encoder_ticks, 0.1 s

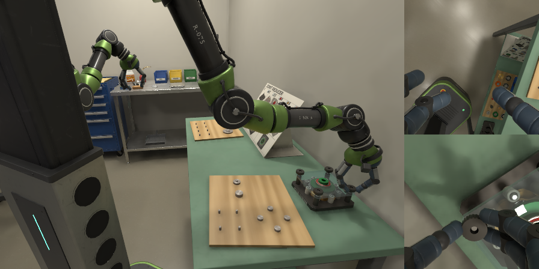R joints 56 17 69 -25 -53 -139, 351 -694 72, 0 0 -100, -4 100 0, 17, tips 0 -17 144, 12 17 146, -12 18 146. L joints 17 5 124 37 -97 127, 511 279 308, 18 3 -98, 66 -75 10, 57, tips 0 31 145, 12 -57 147, -12 -29 147. Torso joints 825. Base. Camera -344 -508 515, 82 40 -41, 42 -91 -3
2687,2240,2831,1762,1443,465,17,0,-17,144,12,17,146,-12,18,146,2242,2103,3456,2473,947,3491,57,0,31,145,12,-57,147,-12,-29,147,825,0,0,2048

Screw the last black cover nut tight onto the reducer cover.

2676,2250,2817,1722,1419,551,2,0,7,131,12,-1,138,-12,-6,136,2242,2104,3453,2473,948,3491,57,0,31,145,12,-57,147,-12,-30,147,825,0,0,2048
